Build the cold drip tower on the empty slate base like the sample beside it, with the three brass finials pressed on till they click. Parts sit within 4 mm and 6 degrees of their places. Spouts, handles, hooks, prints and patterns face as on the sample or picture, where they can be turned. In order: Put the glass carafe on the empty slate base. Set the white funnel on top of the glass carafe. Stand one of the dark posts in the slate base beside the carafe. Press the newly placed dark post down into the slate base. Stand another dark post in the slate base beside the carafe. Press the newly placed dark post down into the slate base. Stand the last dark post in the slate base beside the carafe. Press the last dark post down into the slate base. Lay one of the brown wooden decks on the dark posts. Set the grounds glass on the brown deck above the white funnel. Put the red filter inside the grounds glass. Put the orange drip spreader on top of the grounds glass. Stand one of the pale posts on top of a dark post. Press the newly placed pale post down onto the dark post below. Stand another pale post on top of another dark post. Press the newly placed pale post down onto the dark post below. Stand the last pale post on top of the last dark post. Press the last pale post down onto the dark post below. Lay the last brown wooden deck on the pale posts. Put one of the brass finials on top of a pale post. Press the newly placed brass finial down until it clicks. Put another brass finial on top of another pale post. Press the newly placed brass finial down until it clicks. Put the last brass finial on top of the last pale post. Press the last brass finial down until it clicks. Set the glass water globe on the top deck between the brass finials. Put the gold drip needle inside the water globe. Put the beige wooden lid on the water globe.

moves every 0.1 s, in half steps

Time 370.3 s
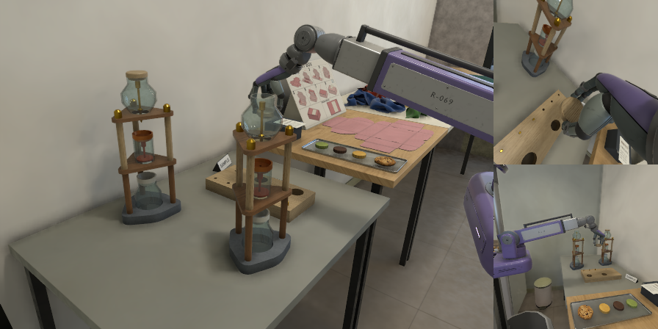C523 R520574512500600501410500544049t515513622i524576623m506578623r492528565l483531556e565530487

R492424408
R492424408497496500500
R492426405497496500500
R491428404497496500500
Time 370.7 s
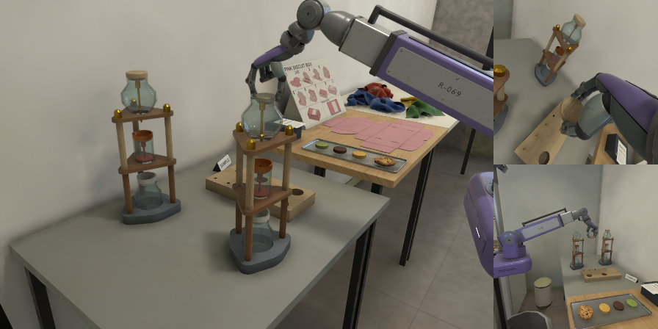C523 R518559493500600501409500542049t515513622i524576623m506578623r492528565l483531556e564518472

R493430404500496500500
R493434401
R493438398497496500500
R492446394
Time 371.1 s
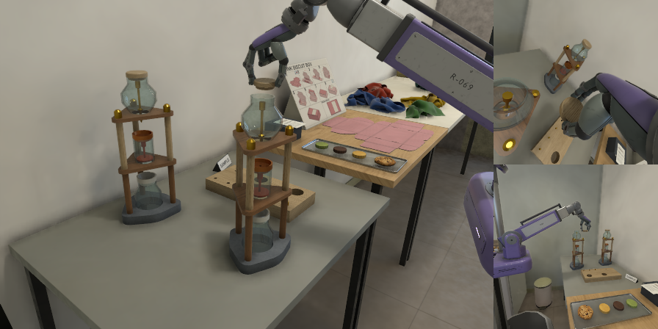C523 R516545473500600501408500540049t515513622i524576623m506578623r492528565l483531556e563507456

R492456394
R492472397500496500500
R494494410
R496512434
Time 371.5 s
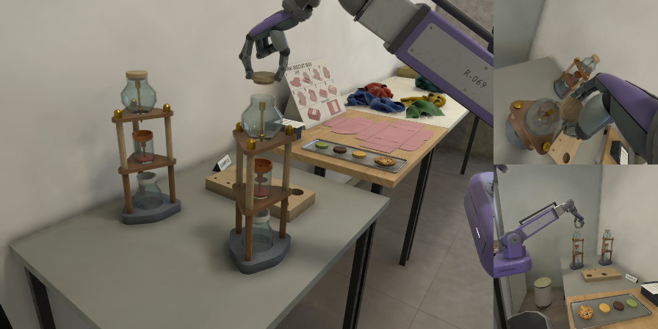C523 R514540453500600501408500538049t515513622i524576623m506578623r492528565l483531556e562503440

R499522463497498500500
R499520486
hold
R501502501
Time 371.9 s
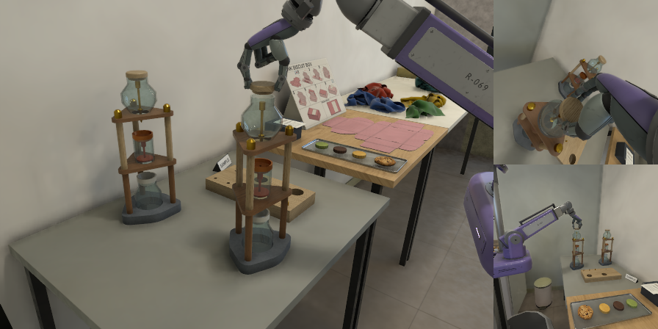C523 R513543447500600500407500537049t515513622i524576623m506578623r492528565l483531556e562506436

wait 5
R503500503
hold
hold
hold
R502506504
R502512504
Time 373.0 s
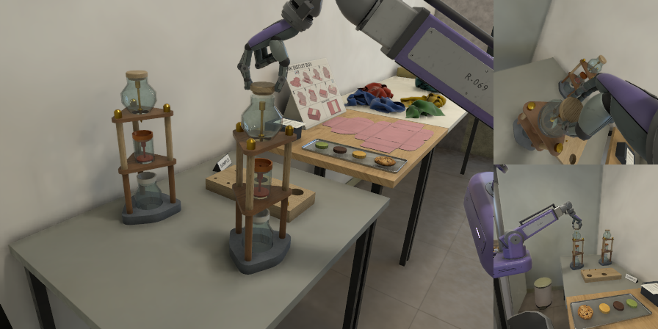C523 R513544448500600500407500537049t515513622i524576623m506578623r492528565l483531556e562507437

R501516501t502511498i498493499m500494499l500500501
R501514501t501508499i498494500m500496500
R501510501t500503500i500498500m500499500r500500499l500500501
Rt499500500i501500500m500500499r500500501l501500500
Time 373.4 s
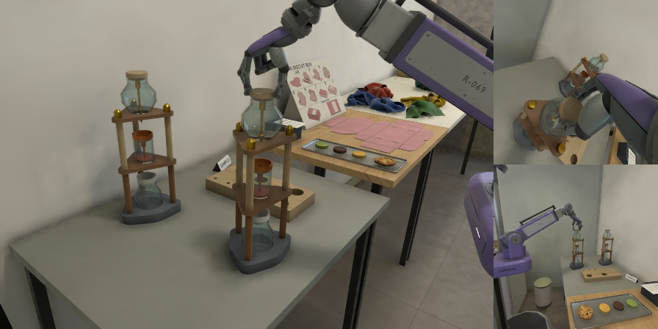C523 R513547448500600500407500537050t516513622i523577623m506578623r492528564l483531556e562509437

Rt499499500i501500500m500501500r500500501
Ri500501500m500501500r500500499
Rt500499500i500501500m500501500r500500499
Rt500497500i500503500m500503500
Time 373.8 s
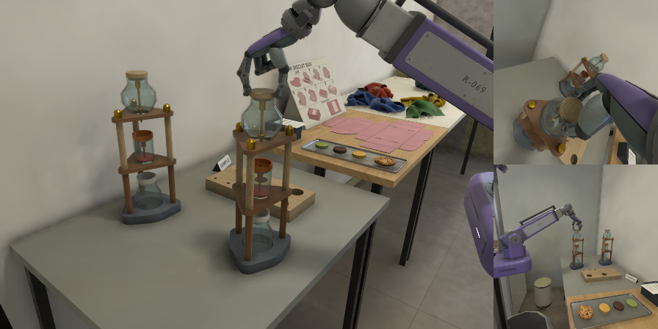C523 R513547448500600500407500537053t515512622i524579623m507580623r492528565l484531556e562509437

Rt500493499i500508500m500507500r500500503l500500505
Ri500509500m500508500r500500505l499500505
Rt500498500r499502508l499501510
Rr499502506l499501506
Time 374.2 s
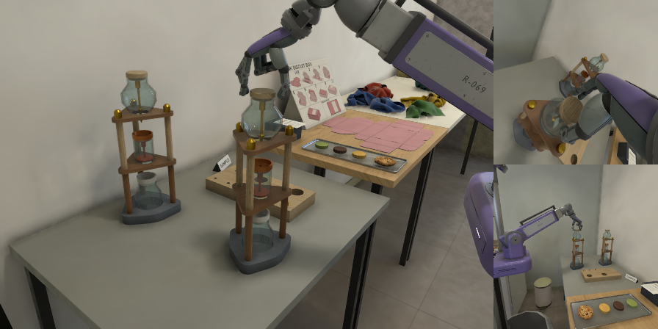C523 R513547448500600500407500537067t515505622i524588623m507588623r492529571l483531562e562509437

Rr500501503
Rr500501503l500501502
Rr500501503l500501502
Ri499500500r500501503l500501505
hold
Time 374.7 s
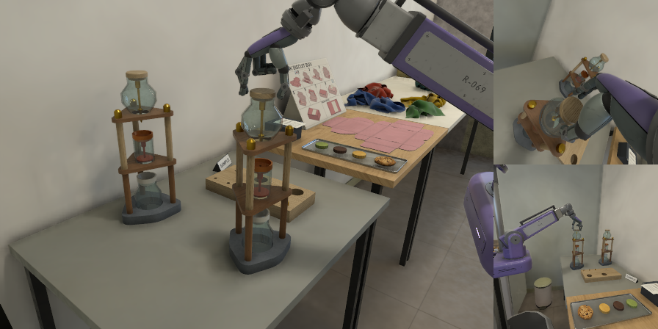C523 R513547448500600500407500537067t515506622i524588623m507588623r492531577l482532569e562509437

R501492501l500500503
R501480501
R506468505
R512462514
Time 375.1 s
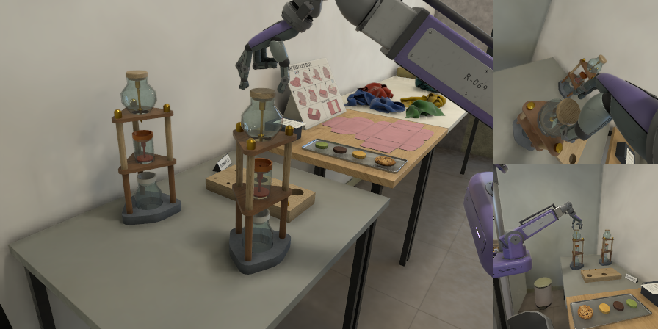C523 R514543448500600500407500537067t515506622i523588623m507588623r492531578l482532570e562507437

R530462530
R547464549
R564468567
R572472578
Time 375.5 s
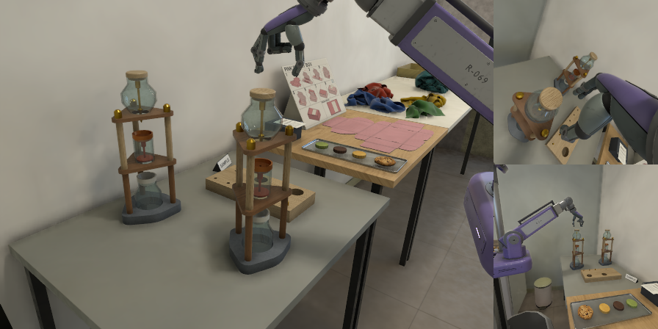C523 R523536459500600500407500537067t515506622i523588623m507588623r492531578l482532570e569501444

R573478581
R567480575
R551484560
R533488541
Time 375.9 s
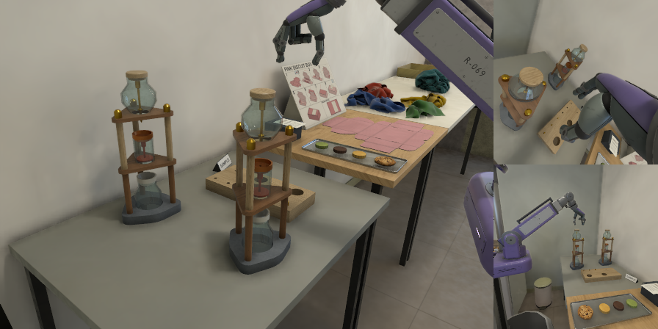C523 R535533472499600499407500537067t515506622i523588623m507588623r492531578l482532570e580498455

R519492523
R509496511
hold
hold
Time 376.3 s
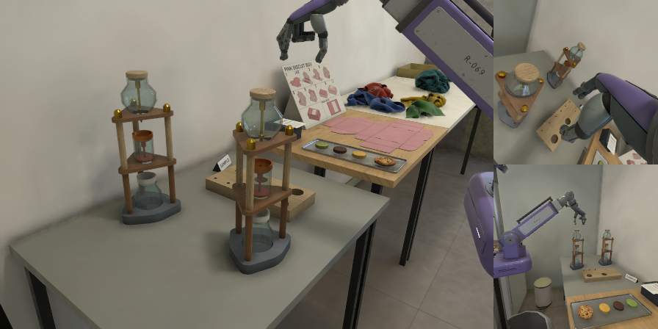C523 R537532474500600500407500537067t515506622i523588623m507588623r492531578l482532570e582497458

hold
hold
hold
hold
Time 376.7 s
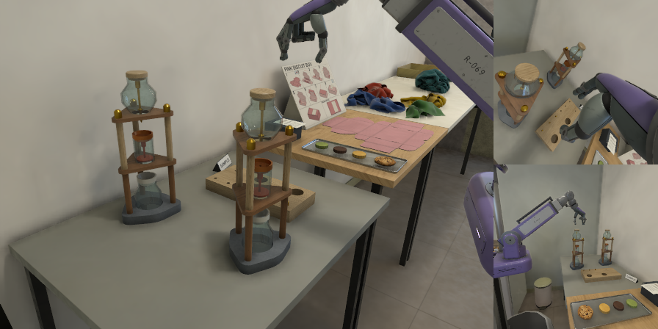C523 R537532474500600500407500537067t515506622i523588623m507588623r492531578l482532570e581497458

hold
hold
hold
hold
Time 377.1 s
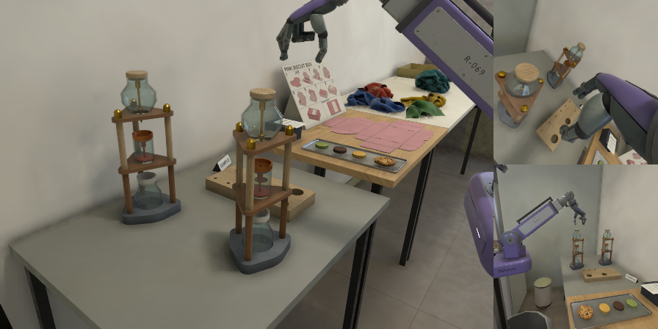C523 R537532474500600500407500537067t515506622i523588623m507588623r492531578l482532570e581497458

done
